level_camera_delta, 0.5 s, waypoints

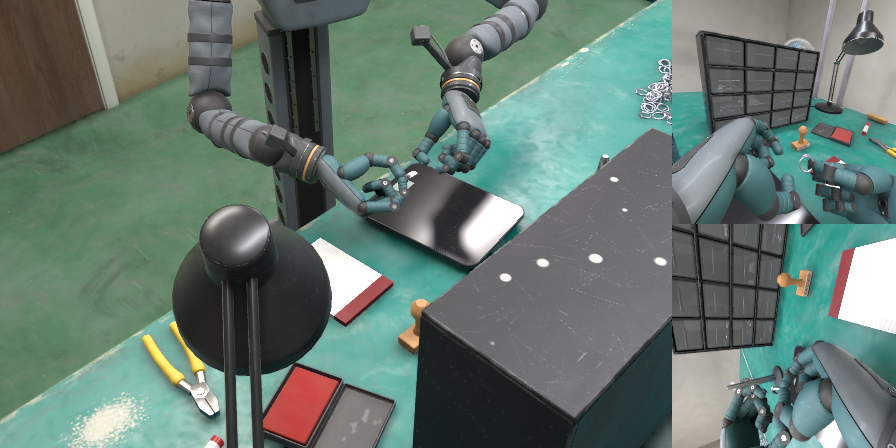R 85 682 868, 97 -20 11, 21 63 -75, 0, tips 17 40 106, 19 51 108, 7 44 65, -10 42 58, -21 41 52. L 115 681 879, -55 64 -54, -46 30 83, 16, tips 17 -26 107, 17 -69 108, 6 -43 74, -10 -40 66, -22 -39 59. Camera 1581, -2 66 75, 100 3 0

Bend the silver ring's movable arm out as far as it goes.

R500500499483503506500t503513492i502489493m500500500r500499501l500499500 L505506498513514548500t500500500i500500500m500500500r500500500l500500500
